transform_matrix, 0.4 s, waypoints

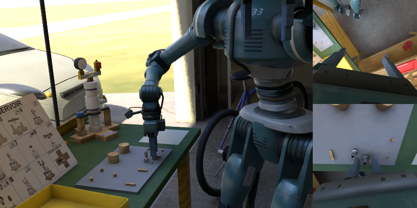R 329 -226 42, 1 1 -100, -57 -82 -2, 31. L 300 292 482, 0 0 -100, 0 100 0, 110. Base. Camera 932 961 579, -45 -85 -26, -88 48 -6
right matrix: 0.822 -0.570 0.006 0.329 -0.570 -0.822 0.015 -0.226 -0.004 -0.015 -1.000 0.042; gripper: 0.031
left matrix: -1.000 -0.002 0.001 0.300 -0.002 1.000 -0.001 0.292 -0.001 -0.001 -1.000 0.482; gripper: 0.110
base: 0.000 0.000 0.000

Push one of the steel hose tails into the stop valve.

right matrix: 0.823 -0.568 0.005 0.329 -0.568 -0.823 0.019 -0.227 -0.007 -0.018 -1.000 0.042; gripper: 0.000
